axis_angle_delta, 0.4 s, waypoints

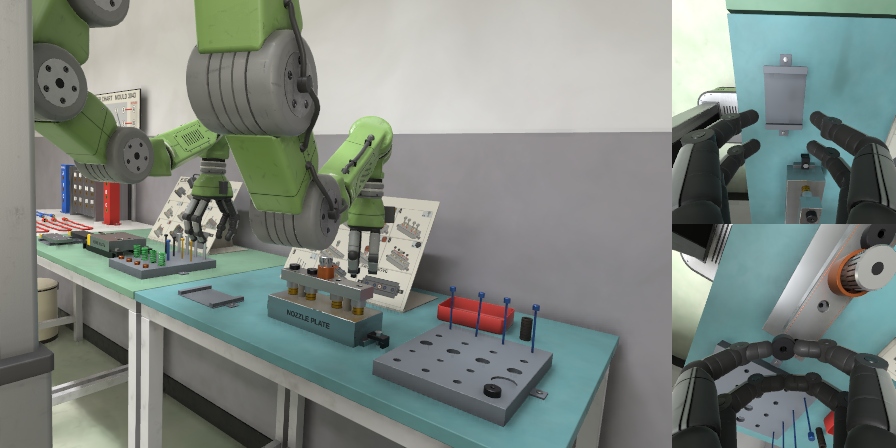R 483 -80 107, 0 -2 -100, 84 54 -1, 17, tips 18 -17 131, 18 17 131, -18 6 127, -18 -6 127. L 433 335 129, 0 0 -100, 100 0 0, 54, tips 18 35 147, 18 -35 147, -18 -35 147, -18 35 146. Base. Camera -197 -546 299, 78 62 -12, 63 -78 6

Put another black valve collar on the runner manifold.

right position: 1.4 5.1 -1.4; rotation: 0.04 -0.02 -1.00 24.0; gripper: 0.3; thumb: 0.0 1.1 -0.6; index: 0.0 -1.8 -1.0; middle: 0.0 -1.0 -0.6; ring: 0.0 1.0 -0.6
left position: 0.0 0.1 -0.1; rotation: -1.00 0.06 0.06 0.1; gripper: 5.5; thumb: 0.0 0.0 0.0; index: 0.0 0.0 0.0; middle: 0.0 0.0 0.0; ring: 0.0 0.0 0.0
